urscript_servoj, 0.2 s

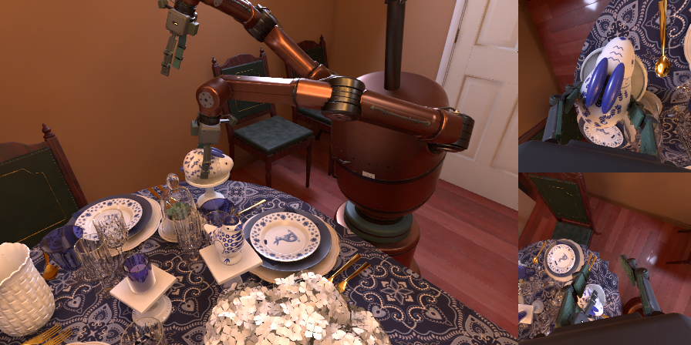R joints 157 76 -116 80 104 -104 -106, 659 -481 445, 25 -33 -91, -79 -61 0, 70. L joints 133 5 -95 44 130 -71 38, 696 -282 165, 9 -29 -95, 42 88 -23, 92. Torso joints 190. Camera 1120 580 723, -51 -67 -54, -78 63 -3
servoj([2.7453, 1.3350, -2.0301, 1.3882, 1.8128, -1.8083, -1.8437]) # right
rq_move(125) # right
servoj([2.3181, 0.0900, -1.6583, 0.7646, 2.2652, -1.2330, 0.6659]) # left
rq_move(85) # left
set_torso([0.190])

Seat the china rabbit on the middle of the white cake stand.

servoj([2.7461, 1.3352, -2.0299, 1.3881, 1.8127, -1.8090, -1.8439]) # right
servoj([2.3203, 0.0911, -1.6639, 0.7762, 2.2610, -1.2210, 0.6726]) # left
rq_move(18) # left
